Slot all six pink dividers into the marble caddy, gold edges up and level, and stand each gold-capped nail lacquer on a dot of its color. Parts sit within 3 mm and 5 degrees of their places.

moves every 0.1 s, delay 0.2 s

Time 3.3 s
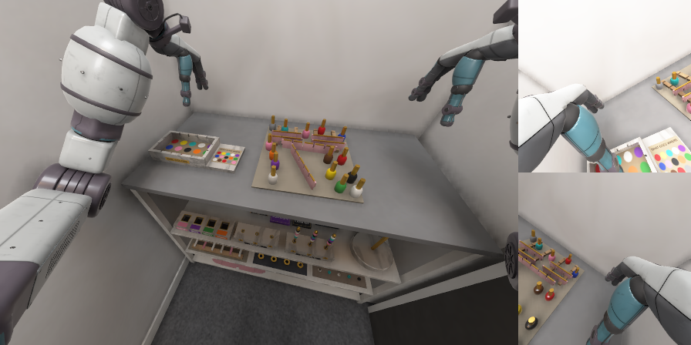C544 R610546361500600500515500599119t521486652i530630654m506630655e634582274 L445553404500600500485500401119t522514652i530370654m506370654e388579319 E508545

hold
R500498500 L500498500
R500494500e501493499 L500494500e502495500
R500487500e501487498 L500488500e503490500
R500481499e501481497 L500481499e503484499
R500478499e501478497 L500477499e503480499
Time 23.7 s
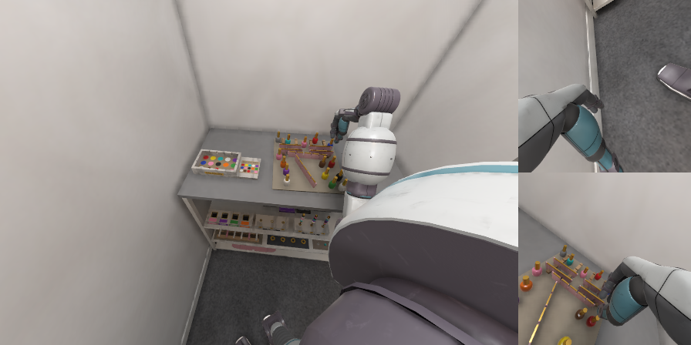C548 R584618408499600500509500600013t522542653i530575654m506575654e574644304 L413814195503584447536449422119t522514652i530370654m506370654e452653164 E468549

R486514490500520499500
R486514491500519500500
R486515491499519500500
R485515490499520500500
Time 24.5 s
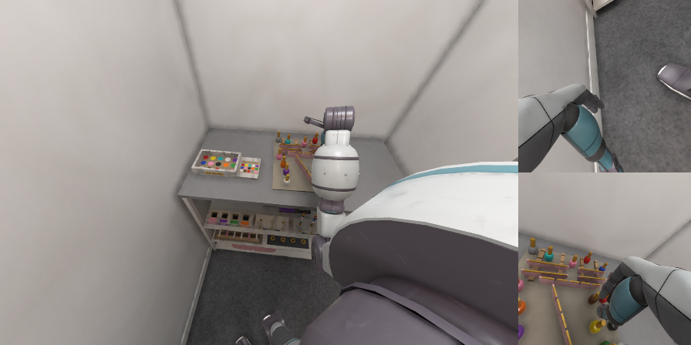C548 R572630400500600501563500578013t522542653i530575654m506575654e554652294 L413814194503584446536449422119t522514652i530370654m506370654e452653164 E468549

R486520491500520500500
R485521491500520499500
R485524490499520499500
R486525491499519499500
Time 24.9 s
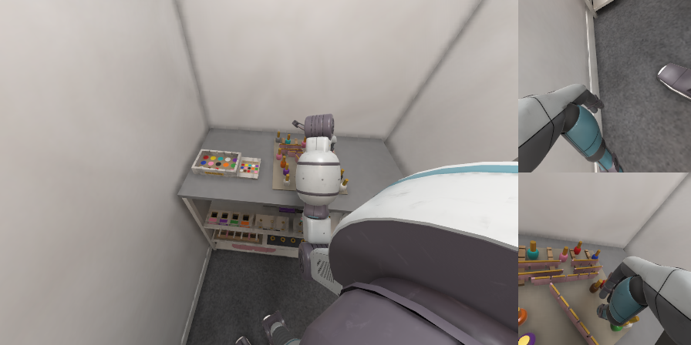C548 R566638396499600501583500556013t522542653i530575654m506575654e543653290 L413814194503584446536449422119t522514652i530370654m506370654e452653164 E468549

R489526493499515500500
R493524495500510500500
R496515497500505500500
hold
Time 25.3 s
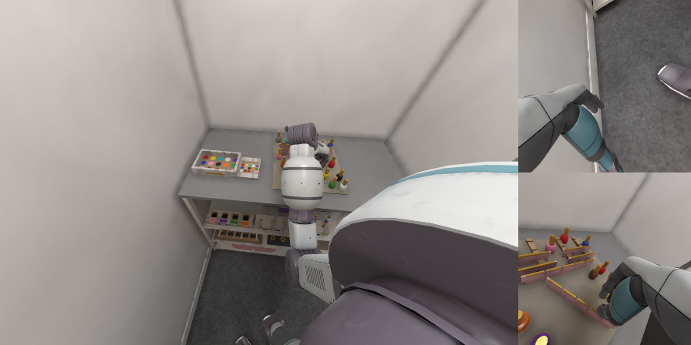C548 R561648392500600500594500534013t522542653i530575654m506575654e534654285 L414814194503584446536449422119t522514652i530370654m506370654e452653164 E468549

R500500500
hold
hold
hold
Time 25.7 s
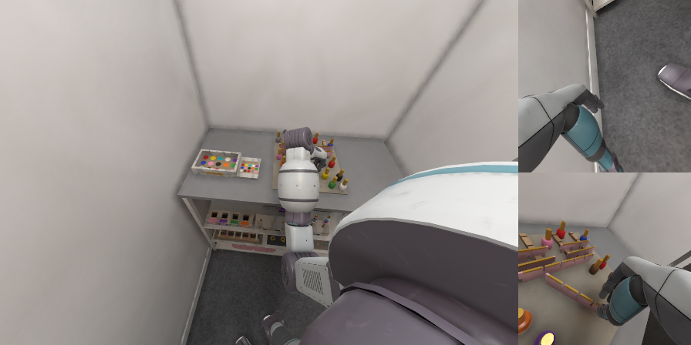C548 R560650392500600500595500531013t522542653i530575654m506575654e533654284 L413814195503584447536449422119t522514652i530370654m506370654e452653164 E468549

R501507500e504501497
R501514499e504502493
R501516499
R500512499500501500500
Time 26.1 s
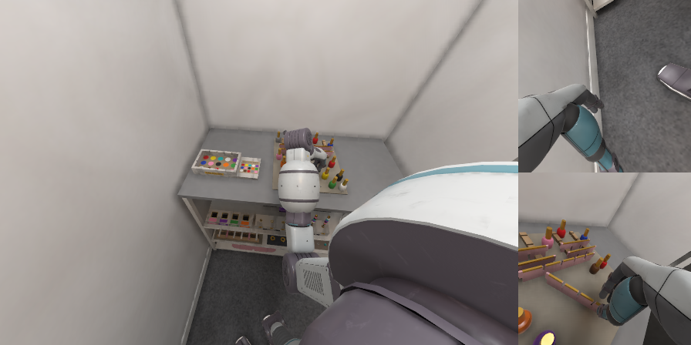C548 R561653392500600500595500531013t522542653i530575654m506575654e534654283 L413814194503584446536449422119t522514652i530370654m506370654e452653164 E468549

hold
hold
R500500501
hold
